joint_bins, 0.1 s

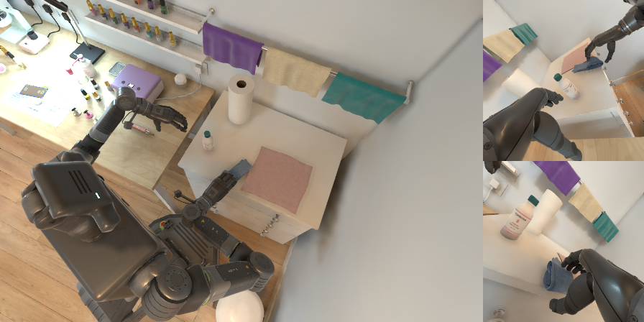R joints 45 29 -98 121 -33 -92 94, 393 -33 346, 58 4 -82, 81 6 58, 68, tips 15 6 125, 21 88 126, 4 89 125, -13 88 122, -28 91 108. L joints 7 38 13 120 73 -86 -31, 391 280 431, 11 -14 -98, -63 75 -18, 96, tips 15 12 123, 21 -106 124, 4 -106 125, -13 -107 122, -28 -104 102. Torso joints 296. Base. Camera 148 -302 1397, 33 25 -91, 69 -73 5

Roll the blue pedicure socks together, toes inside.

125 127 125 121 116 130 135 182 128 128 128 128 128 128 128 128 128 128 128 128 128 128 128 128 128 128 128 128 128 128 255 128 128 128 128 128 128 128 128 128 128 128 128 128 128 128 128 128 128 128
